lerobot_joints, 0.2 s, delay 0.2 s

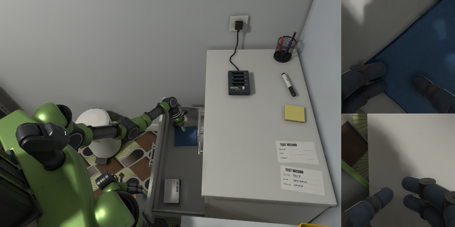R joints -88 -4 103 -11 -106 120, 203 62 101, 65 -45 -61, 51 -35 79, 10, tips 0 -14 146, 12 13 147, -12 13 147. L joints 10 37 40 38 -84 75, 652 261 29, 0 2 -100, 4 -100 -2, 29, tips 0 24 145, 12 -23 146, -12 -23 146. Torso joints 231. Camera 147 -516 1480, 30 51 -81, 77 -62 -11
{"right_j1.pos": -88.0, "right_j2.pos": -3.6, "right_j3.pos": 103.3, "right_j4.pos": -10.6, "right_j5.pos": -106.1, "right_j6.pos": 120.2, "right_grip.pos": 8, "right_thumb_x.pos": 0.0, "right_thumb_y.pos": -14.0, "right_thumb_z.pos": 145.7, "right_index_x.pos": 11.5, "right_index_y.pos": 12.9, "right_index_z.pos": 146.9, "right_middle_x.pos": -11.5, "right_middle_y.pos": 12.9, "right_middle_z.pos": 146.9, "left_j1.pos": 10.5, "left_j2.pos": 36.6, "left_j3.pos": 39.9, "left_j4.pos": 38.3, "left_j5.pos": -84.4, "left_j6.pos": 75.2, "left_grip.pos": 23, "left_thumb_x.pos": 0.0, "left_thumb_y.pos": 23.7, "left_thumb_z.pos": 145.3, "left_index_x.pos": 11.5, "left_index_y.pos": -22.5, "left_index_z.pos": 146.5, "left_middle_x.pos": -11.5, "left_middle_y.pos": -22.5, "left_middle_z.pos": 146.5, "t1.pos": 230.5}

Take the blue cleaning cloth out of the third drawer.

{"right_j1.pos": -88.0, "right_j2.pos": -3.6, "right_j3.pos": 103.3, "right_j4.pos": -10.6, "right_j5.pos": -106.0, "right_j6.pos": 120.2, "right_grip.pos": 8, "right_thumb_x.pos": 0.0, "right_thumb_y.pos": -13.6, "right_thumb_z.pos": 145.3, "right_index_x.pos": 11.5, "right_index_y.pos": 13.1, "right_index_z.pos": 146.0, "right_middle_x.pos": -11.5, "right_middle_y.pos": 13.1, "right_middle_z.pos": 146.0, "left_j1.pos": 10.5, "left_j2.pos": 37.1, "left_j3.pos": 38.5, "left_j4.pos": 38.4, "left_j5.pos": -83.7, "left_j6.pos": 74.6, "left_grip.pos": 23, "left_thumb_x.pos": 0.0, "left_thumb_y.pos": 24.0, "left_thumb_z.pos": 145.4, "left_index_x.pos": 11.5, "left_index_y.pos": -22.4, "left_index_z.pos": 146.5, "left_middle_x.pos": -11.5, "left_middle_y.pos": -22.4, "left_middle_z.pos": 146.5, "t1.pos": 230.5}
